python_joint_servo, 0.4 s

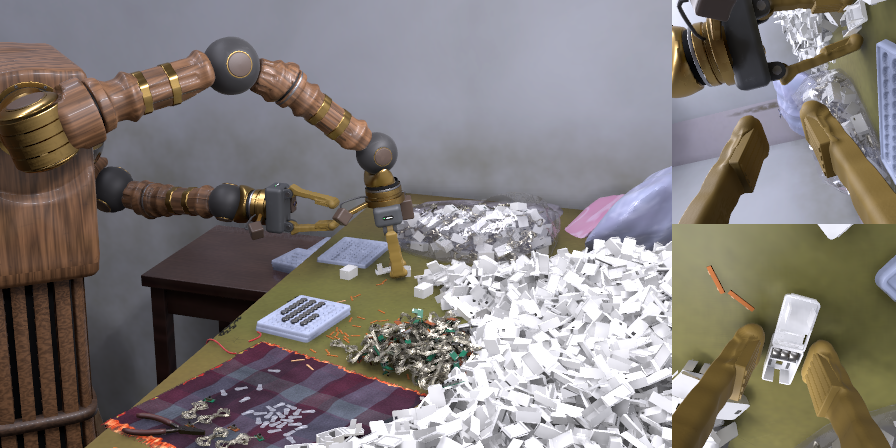R joints 109 -4 -11 59 12 -41 18, 632 -268 18, 16 -7 -99, 41 91 0, 28. L joints 38 7 119 85 -26 17 -29, 556 -146 90, 71 -71 0, 0 0 -100, 24. Torso joints 273. Camera -220 -1936 714, 38 87 -31, 91 -41 -1
right.servo_j([1.900, -0.077, -0.198, 1.025, 0.206, -0.717, 0.310])
right.gripper.move(0.028)
left.servo_j([0.669, 0.121, 2.072, 1.491, -0.450, 0.300, -0.513])
left.gripper.move(0.024)
torso.move(0.273)

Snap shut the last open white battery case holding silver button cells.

right.servo_j([1.895, -0.076, -0.199, 1.018, 0.205, -0.721, 0.310])
right.gripper.move(0.015)
